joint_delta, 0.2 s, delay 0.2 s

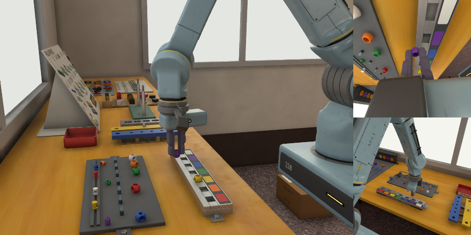R joints 0 33 -10 123 6 29 49, 473 -59 52, 0 1 -100, -98 -22 0, 13. Torso joints 450. Base. Camera 626 693 321, -20 -95 -24, -98 21 -1

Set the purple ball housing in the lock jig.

R511504481539560455564487 B500500500
